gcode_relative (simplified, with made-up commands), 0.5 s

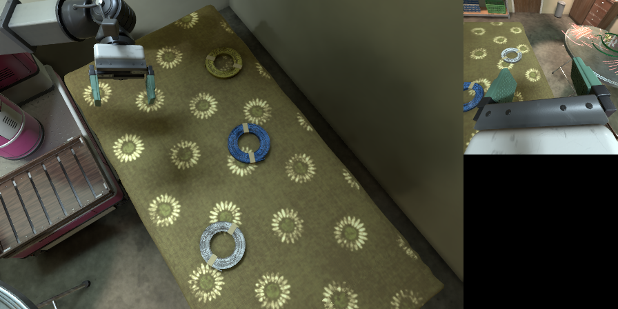R 565 534 1046, 90 -38 -22, -29 -89 34, 94. Camera 944 543 1571, -28 19 -94, 55 84 1

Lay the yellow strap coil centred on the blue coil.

G91 G1 X-22.5 Y44.8 Z-19.8 A1.1 B2.0 C5.0 S94.0
